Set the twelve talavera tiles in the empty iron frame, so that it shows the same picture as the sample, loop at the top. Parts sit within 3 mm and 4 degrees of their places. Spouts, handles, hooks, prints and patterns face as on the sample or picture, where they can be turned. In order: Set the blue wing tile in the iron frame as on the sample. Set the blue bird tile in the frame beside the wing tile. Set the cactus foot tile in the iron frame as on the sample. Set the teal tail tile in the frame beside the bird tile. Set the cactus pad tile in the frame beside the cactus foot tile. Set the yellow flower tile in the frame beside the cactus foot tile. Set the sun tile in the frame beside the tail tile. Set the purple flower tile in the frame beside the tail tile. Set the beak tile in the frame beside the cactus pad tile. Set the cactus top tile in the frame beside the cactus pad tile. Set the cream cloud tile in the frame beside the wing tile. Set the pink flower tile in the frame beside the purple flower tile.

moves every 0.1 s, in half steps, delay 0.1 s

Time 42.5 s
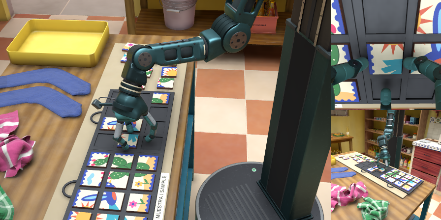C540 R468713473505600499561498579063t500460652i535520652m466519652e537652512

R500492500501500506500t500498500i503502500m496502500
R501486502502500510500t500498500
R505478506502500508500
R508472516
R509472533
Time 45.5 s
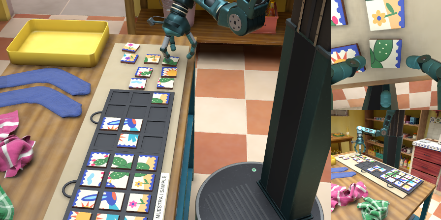C540 R500710578500600500570500571071t500456653i538522652m462522652e552655538

R500510500
R501518502
R499520503
R498516501t500503500i498499500m502499500
R499510498t500509500i493496500m507496500
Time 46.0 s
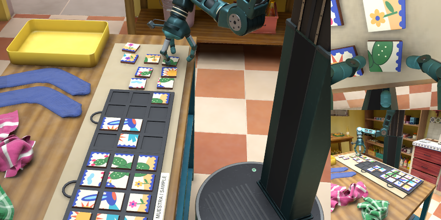C540 R500714578500600500570500571071t500456653i538522652m462522652e552655538

R501506497t500512500i490494500m510494500
Rt500510500i490494500m510494500
Rt500503499i496498499m504498499
Rt500508497i490495497m508496497
Rt500511496i487492495m510494496
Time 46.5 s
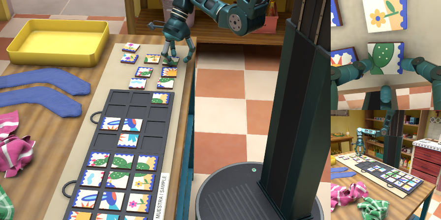C540 R500715578500600500570500571049t500467652i530517652m473516652e552655538

Ri487493496
R500494500
R499486498m502499500
R498474496
R496468491
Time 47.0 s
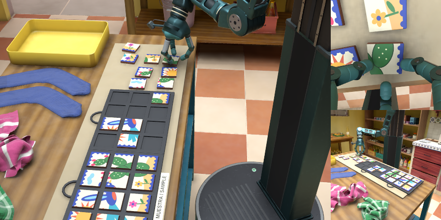C540 R500713578500600500570500571041t500468652i530517652m482510649e552655537

R490468478
R483472464500498500500
R473482442500496500500
R462492423500494500500
R457498407500492500500
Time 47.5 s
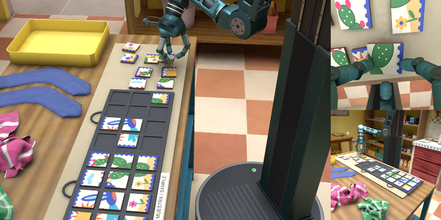C540 R495706567500600500569500573041t500468652i530517652m482510649e552656534

R455498402500492500500
R454500400498494501500
R452500401499494503500
R456504404499492503500
R459508411498494501500
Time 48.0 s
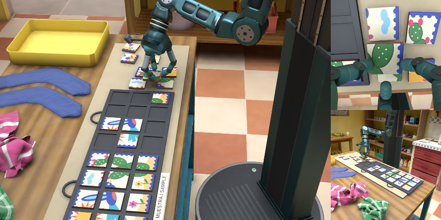C540 R483706541500600501563499577041t500468652i530517652m483510649e553657527

R466512426498496501500
R473512442498496501500
R482512460
R489508476498498501500
R496504491
